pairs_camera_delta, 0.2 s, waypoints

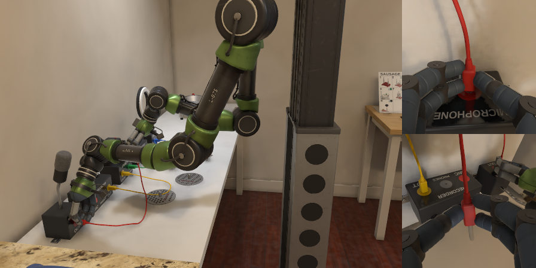R -272 72 1268, -47 84 -26, 7 -25 -97, 8, tips 0 -13 145, 12 12 147, -12 12 146. L -386 279 1100, -13 94 31, -32 26 -91, 7, tips 0 12 145, 12 -13 146, -12 -11 147. Base. Camera 653, -3 -95 -32

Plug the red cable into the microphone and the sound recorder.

R: position x=-1 y=+1 z=+1 rotation rx=+0.1 ry=-0.3 rz=-0.1 grip=-8 thumb thumb_x=+0 thumb_y=+21 thumb_z=-10 index index_x=+0 index_y=-21 index_z=-10 middle middle_x=+0 middle_y=-17 middle_z=-8 | L: position x=-20 y=-4 z=+3 rotation rx=+0.2 ry=-0.2 rz=+0.6 grip=-7 thumb thumb_x=+0 thumb_y=-37 thumb_z=-27 index index_x=+0 index_y=+30 index_z=-17 middle middle_x=+0 middle_y=+32 middle_z=-19 | base forward=+0 left=+0 turn_left=+0.0
